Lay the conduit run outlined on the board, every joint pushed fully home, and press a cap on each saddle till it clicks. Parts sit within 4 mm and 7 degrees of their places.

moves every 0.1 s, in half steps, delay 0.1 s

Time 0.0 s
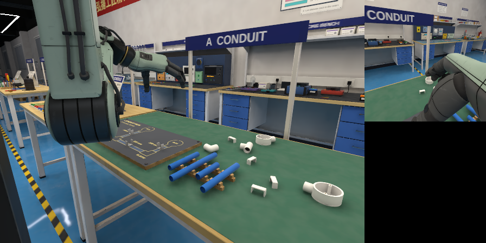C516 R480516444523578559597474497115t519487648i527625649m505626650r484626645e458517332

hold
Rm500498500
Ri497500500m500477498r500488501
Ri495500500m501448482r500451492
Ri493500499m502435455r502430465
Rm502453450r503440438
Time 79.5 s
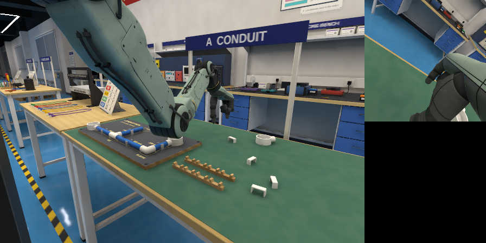C516 R544561489505600500576496565052t519507649i519604650m508553589r487548580e488538393

Re505528513
Re505526513
Re505526513
R501500502e505524513
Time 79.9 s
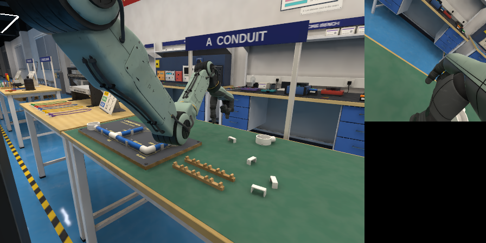C516 R544561489505600500576496565052t519507649i519604650m508553589r487548580e489544396

Re505520511
R500500500e505516509
Re504512507
Re503512505
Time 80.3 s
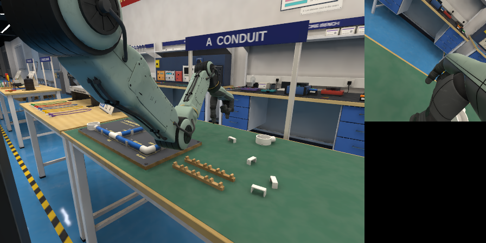C516 R544561489505600500576496565052t519507649i519604650m508553589r487548580e490550399

R500502500
Re502508504
hold
hold
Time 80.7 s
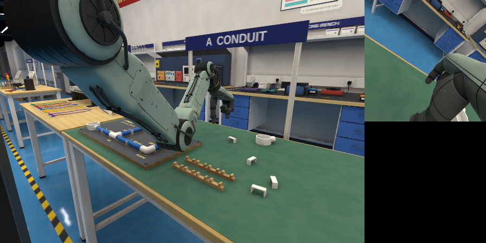C516 R544561489505600500576496565052t519507649i519604650m508553589r487548580e491551399

hold
hold
R514500506503510501500
R529500512504522503500
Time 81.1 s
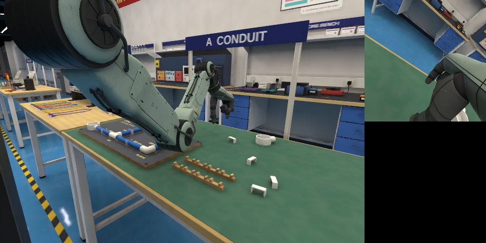C516 R544561489505600500576496565052t519507649i519604650m508553589r487548580e491551400

R539500518506530504500
R546502519509536504500
R555500519511542503500
R560498516511548503500
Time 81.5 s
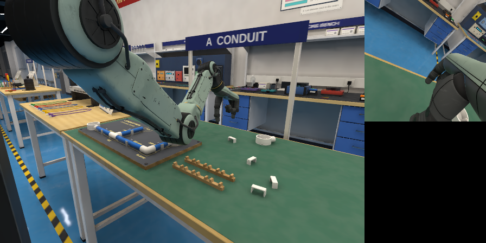C516 R552561492502600504588496546052t519507649i519604650m508553589r487548580e493545403

R559500510513552503500
R556500505513552500500
R555500497513552500500
R551498490514552497500
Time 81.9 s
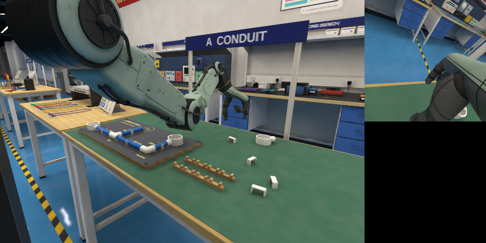C516 R566561495503599513600496505052t519507649i519604650m508553589r487548580e499533410

R545500483513554495500
R538500478513552495500
R535500471511552495500
R529500465511552495500
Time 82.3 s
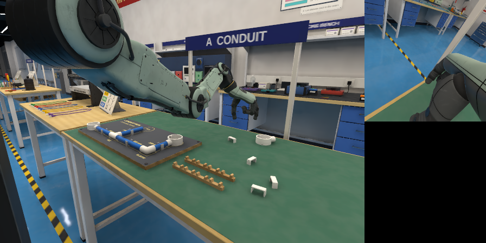C516 R575561492511597520595496469052t519507649i519604650m508553589r487548580e501527412

R524498459512552492500
R518500452510552493500
R511502447509552491500
R506500441508552489500
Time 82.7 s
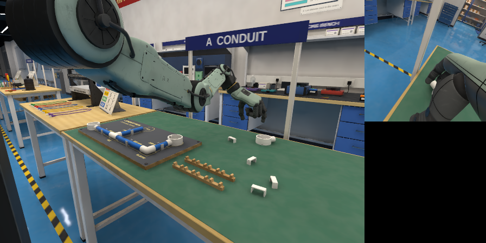C516 R582561482526594521572496430052t519507649i519604650m508553589r487548580e503523413

R498502434506552490500
R491504430504552491500
R487512430504548491500
R486522438503542492500
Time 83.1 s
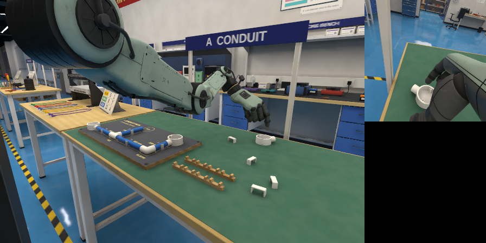C516 R582561469539591515543496410052t519507649i519604650m508553589r487548580e503525412

R490534458499528494500
R494538480499512498500
R496526493498504501500
R499508498
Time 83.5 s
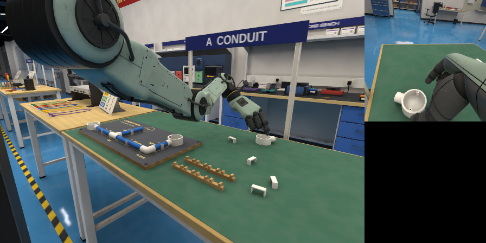C516 R580567459545589507523496403052t519507649i519604650m508553589r487548580e502530409

hold
hold
R510508502
R520516503
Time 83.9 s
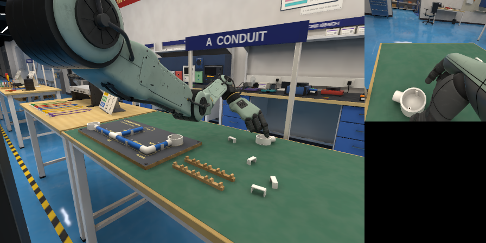C516 R580569459545589507522496403052t519507649i519604650m508553589r487548580e503529410

R522526504
R519530506
R513528503
R507522501
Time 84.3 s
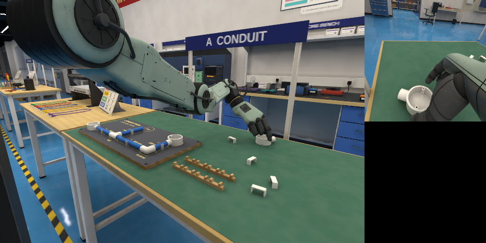C516 R584574460545589506522495403052t519507649i519604650m508553589r487548580e505524411

R503514501
hold
R500500500
hold
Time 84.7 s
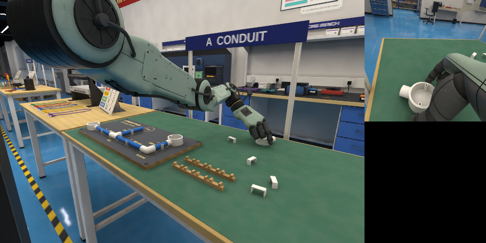C516 R585577460545589506522496403052t519507649i519604650m508553589r487548580e506521412

Rt500502500i500499500
Rt500505500i500496500
hold
Rt500505500i500496500
Rt500504500i500496500
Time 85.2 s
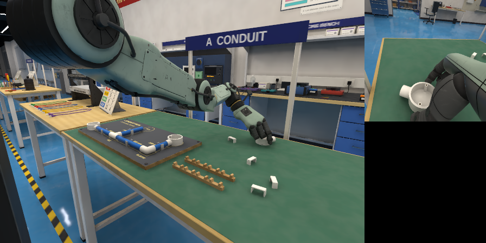C516 R585577460545589507522496403045t519513649i520600650m508553589r487548580e506522411

Rt500504500i500495500
Rt500504500i500495500
Rt500504500i500495500
Rt501500500i500499500
Rt501507499i501493499m500500499r500500498
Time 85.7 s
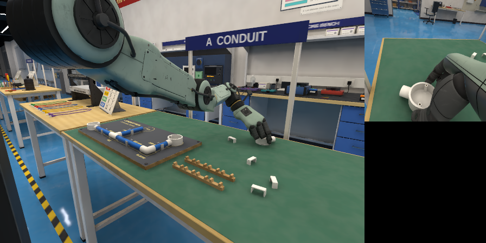C516 R585577460545589507522496403040t519515649i519596650m508553589r487548580e506522411

Rt501514498i502486498m500500496r500500496
Rt500520497i502481497
R500496500m500500496r500500496
R500480500t501520497i502480497m500500496r500500497
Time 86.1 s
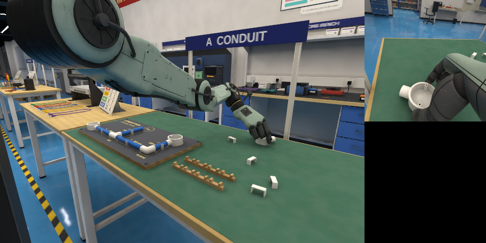C516 R585577460545589506522496403038t519517648i520594650m508553585r487548576e506522411

R500460500m500500496r500500497
R499432503500498500500m500500496r500501497
R494414510500492500500
R483424529500476500500m500500496r500501497
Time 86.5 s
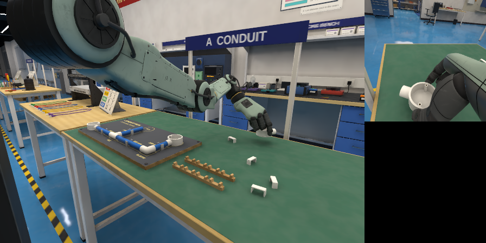C516 R585565461545589507524496403037t519517648i520594650m508553581r487549572e506523411

R474448549500460500500
R467474562500450500500m500501497r500501497
R464494566499446498500
R460502567499444498500
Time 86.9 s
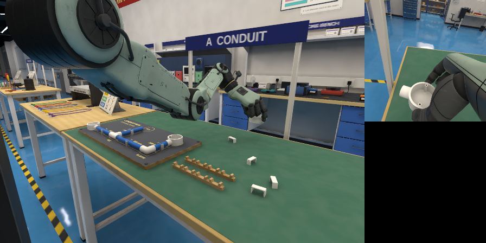C516 R578556475539589523557496418038t519517648i520594650m508554577r487550569e498532410

R459500566502446499500m500500499r500502499
R459500564502446499500
R456500563502444499500
R453500562502444499500
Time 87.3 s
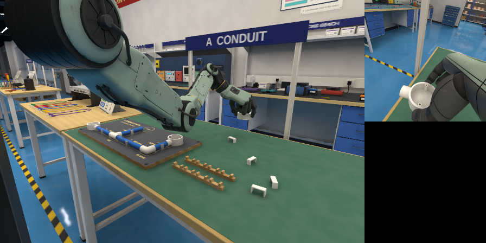C516 R569556488528589535583496444038t519517648i520594650m508554576r487552568e494538408

R450500560502444499500
R448500556501446502500
R444502553501446502500
R443500552503444501500
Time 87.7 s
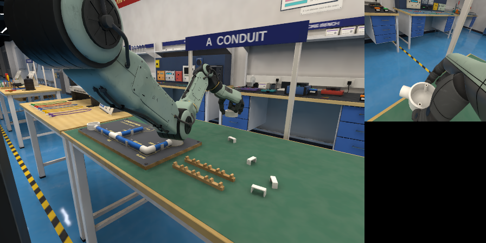C516 R556556502510589544599496487038t519517648i520594650m508554576r487552568e490545405

R439500547503444501500
R437500544503446501500
R435500540503446501500
R433500536501444502500
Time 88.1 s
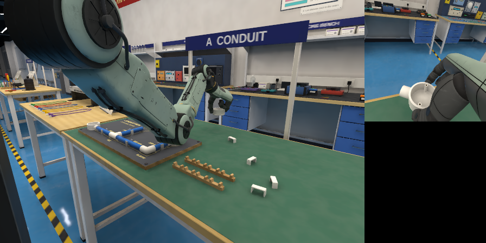C516 R543556511494589545597495523038t519517648i520594650m508554576r487552568e489547404

R431500533501444502500
R429500527501444502500
R427500524501444502500
R425500520502446504500
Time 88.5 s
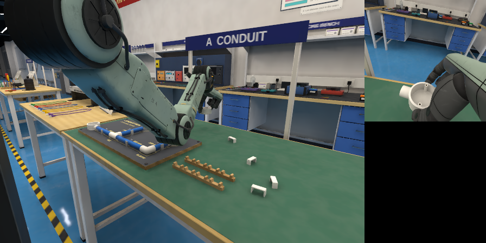C516 R527556518476590537579495561038t519517648i520594650m508554576r487552568e489547403

R423500517502446504500
R423498512501444502500
R423498508499444503500
R421500504499444503500
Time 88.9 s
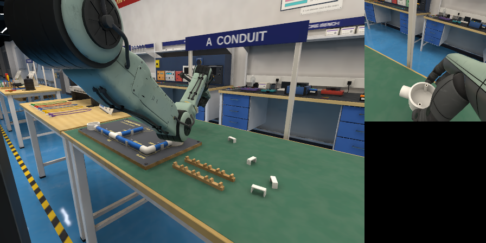C516 R509556520463590525547495588038t519517648i520594650m508554576r487552568e490545405

R421500500502446504500
R419498494502446504500
R419498490499444503500
R418498486499444503500
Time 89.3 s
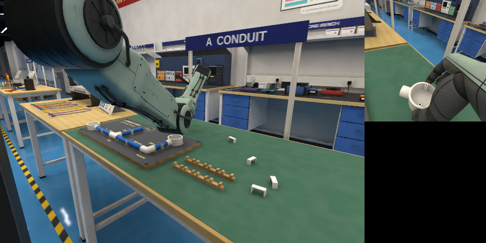C516 R491556519456589508507495600038t519517648i520594650m508554576r487552568e490540409

R421500482499446503500
R422500479498446501500
R421498477498444501500
R422500475499446503500
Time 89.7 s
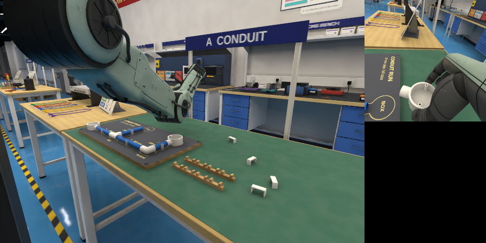C516 R474556514457590489466496594038t519517648i520594650m508554576r487552568e488532414

R425508476499448503500
R436532476498454501500
R450554481498464501500
R471558488498478501500
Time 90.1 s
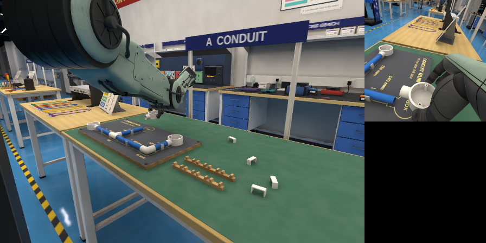C516 R459561509464589474434496575038t519517648i520594650m508554576r487552568e483523421

R490544494
R499522498
R500506500500500500500t503520497
R500500500
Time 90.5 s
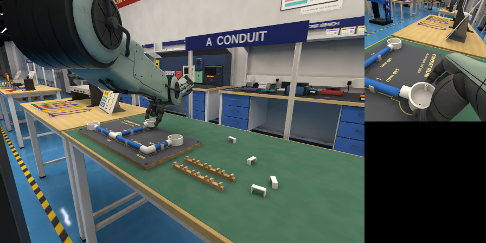C516 R456569507465589471429496571038t519517648i520594650m508554576r487552568e481519422

hold
R500502500
R501510502499500503500
R500520500
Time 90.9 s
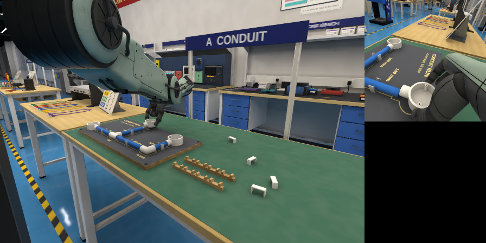C516 R456570508465589470429496571038t521517648i520594650m508554576r487552568e481517423

R497518495
R491512491
R487506488t501520497
R486502485
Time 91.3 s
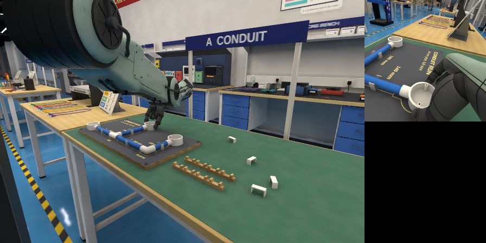C516 R455573506464589470429495571038t521517648i520594650m508554576r487552568e481520422

R485500483
R486500485
R491500491
hold
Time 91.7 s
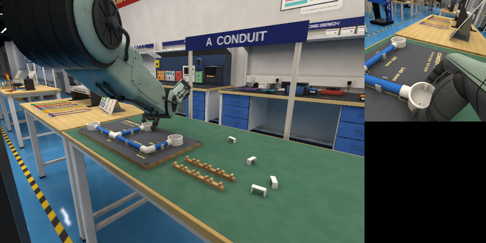C516 R452573503464589470429495571038t521517648i520594650m508554576r487552568e479530418

hold
Rt500515498i501485498
R499502498t500505500i500495500
Rt500499500i500501500
hold
Rt500499500
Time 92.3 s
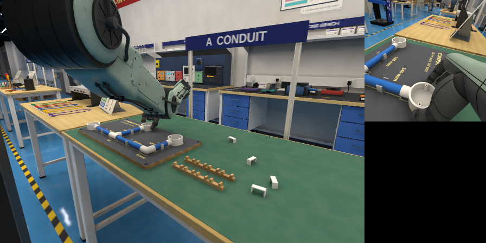C516 R452573503464589470429495571040t520516648i519596650m508554576r487552568e478530418

R500502500i501500500
Rt500497500i500503500
Rt500493500i500507500m500499504r500498503
Ri500507500m500499507r500497507
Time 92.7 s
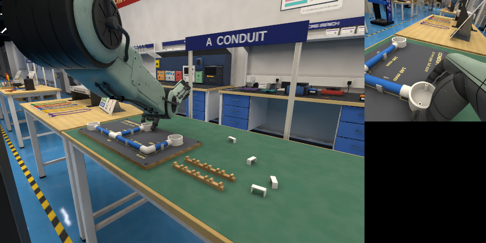C516 R452574503464588470429495571043t520514648i520598650m508554576r487552568e478530418

R502496499m500501508r500497508
R506482499i500501500m500500507r500499507
R513462498502500499500t499500500m500500506r500500505
R523438497504502495500m500499505
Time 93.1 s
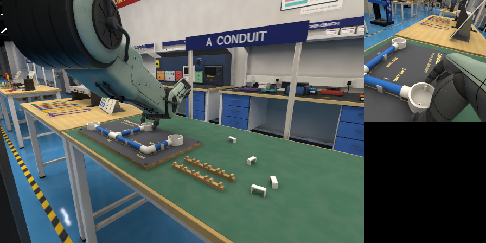C516 R453571503464589470429495571051t520508648i520604650m508553585r487549577e479530418

R538426496507502492500r500500502
R568442492512504487500
R596464487518506482500
R611482479519508479500
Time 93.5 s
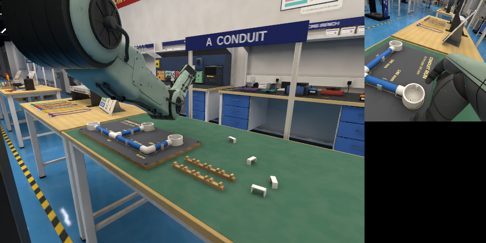C516 R465558502471593479431495572050t519509648i520604650m508552589r487549579e482531417

R612488474520508478500
R611494470519508477500
R609498467519508477500
R599500465516506478500
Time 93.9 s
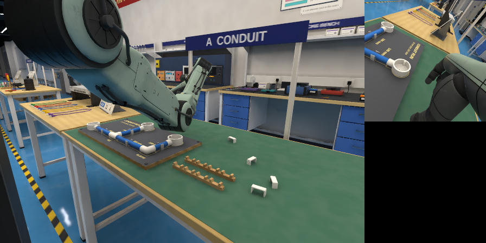C516 R493556496489599498436494576050t519509648i520604650m508552589r487549579e493540407

R586502467514506479500
R565502473510504484500
R543502483506502490500
R520500492504502494500
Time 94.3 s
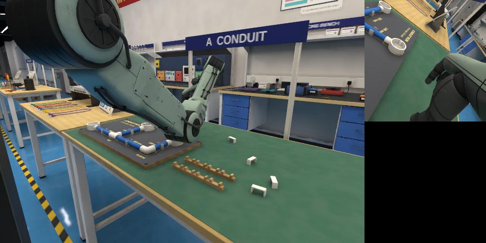C516 R508556491500600506438495578050t519509648i520603650m508552589r487549579e497545402

hold
R500500500
hold
hold
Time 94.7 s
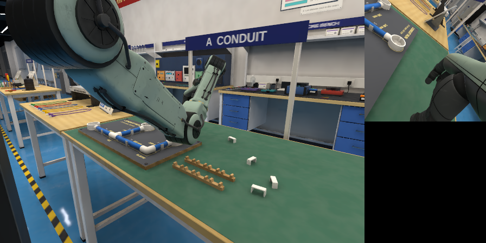C516 R509556490502600507438495578050t519509648i520603650m508552589r487549579e497546401

hold
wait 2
R500502500e498494496
Re497490495
Re497490495
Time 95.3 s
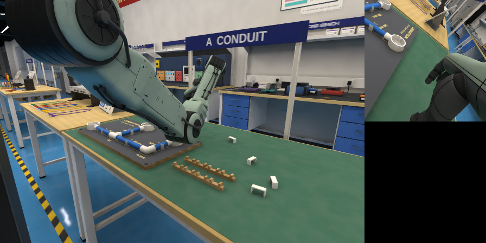C516 R509556491502600507438495578050t519509648i520603650m508552589r487549579e497545401

Re497490495
Re497488495
Re496486493
Re495486491
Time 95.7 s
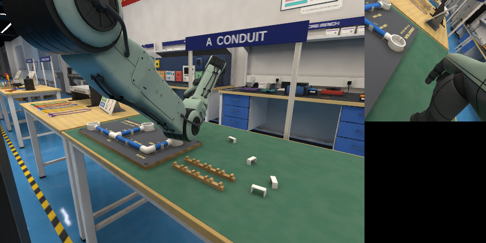C516 R509556491502600507438495578050t519509648i520603650m508552589r487549579e497543400

Re495484491
Re495482491
Re495480491
Re495478489
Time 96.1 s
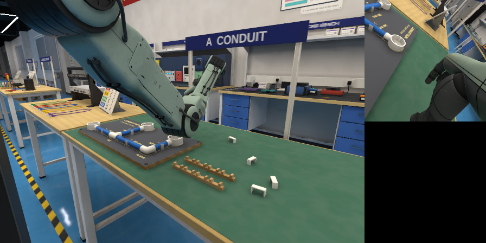C516 R509556491502600507438495578050t519509648i520603650m508552589r487549579e495538398

Re495476489
Re495474489
Re495474489
Re495472489
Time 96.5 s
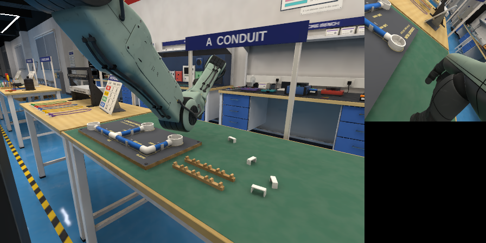C516 R509556491502600507438495578050t519509648i520603650m508552589r487549579e494532395

Re495470489
Re495470489
Re495470491
Re495470491
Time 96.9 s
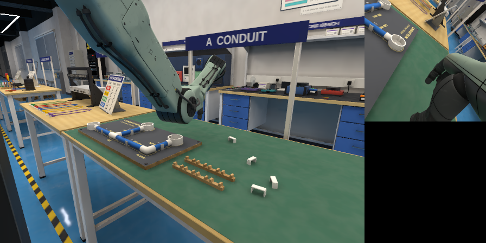C516 R509556490501600507438495578050t519509648i520603650m508552589r487549579e493527394

Re495468491
Re495468491
Re496468493
Re496468493
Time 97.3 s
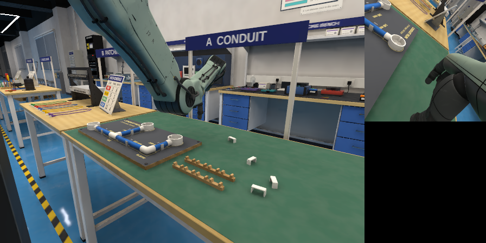C516 R509556490501600507438495578050t519509648i520603650m508552589r487549579e492520392

Re497466495
Re497466495
Re497466495
Re497464495
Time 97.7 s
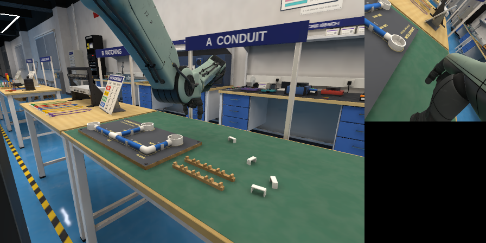C516 R509556491501600507438495578050t519509648i520603650m508552589r487549579e492510390

Re498462496
Re498462496
Re499462498
Re499460498
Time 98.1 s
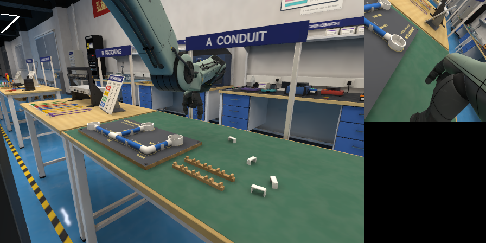C516 R509556491501600507438495578050t519509648i520603650m508552589r487549579e491503390

Re500458500
Re501458502
Re501458502
R499498498e501460502
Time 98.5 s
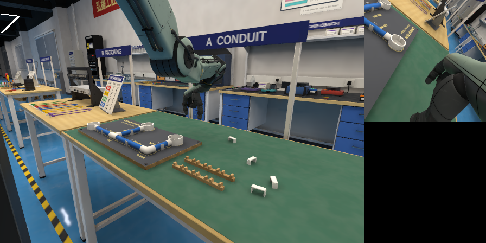C516 R509556491502600507438495578050t519509648i520603650m508552589r487549579e491492390

Re502464504
Re502470504
Re502474504
Re502476504
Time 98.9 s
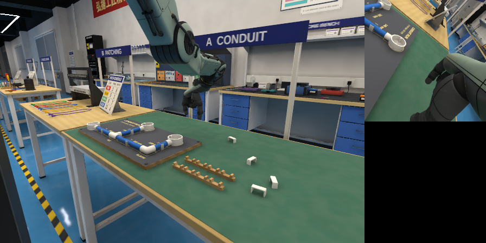C516 R509556490501600507438495578050t519509648i520603650m508552589r487549579e492486391

Re503476505
hold
Re502484504
R500498500
